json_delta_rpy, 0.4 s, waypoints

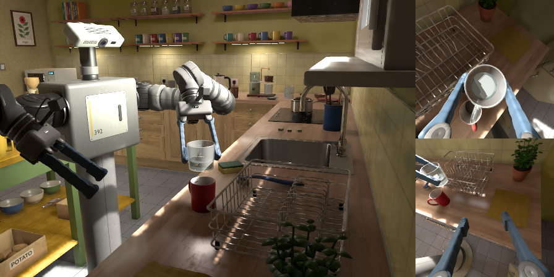R 502 -378 220, 56 47 -68, 64 -77 0, 83. L 571 -70 207, 43 -37 -83, -65 -76 0, 77. Camera 1104 -815 492, -55 80 -25, 83 56 -1

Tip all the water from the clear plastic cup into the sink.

{"right": {"position": {"x": 0.0, "y": 0.1, "z": 0.0}, "rotation": {"roll": -0.1, "pitch": 0.0, "yaw": 0.0}}, "left": {"position": {"x": -12.6, "y": 111.9, "z": 6.9}, "rotation": {"roll": 0.3, "pitch": 0.3, "yaw": 13.5}, "grip": 0.60}}
